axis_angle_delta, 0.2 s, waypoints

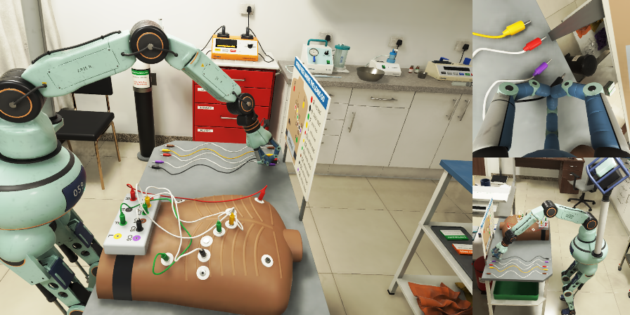R 718 174 37, 50 -1 -86, 42 -87 26, 1, tips 0 -9 133, 6 3 130, -7 6 133. Base. Camera 538 -828 631, 5 86 -50, 100 -2 6

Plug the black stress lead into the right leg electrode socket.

position: -0.1 0.0 0.4; gripper: 0.0; thumb: 0.0 0.5 -0.4; index: -0.5 -0.3 -0.3; middle: 0.8 -0.6 -0.6
base: 0.0 0.0 0.0
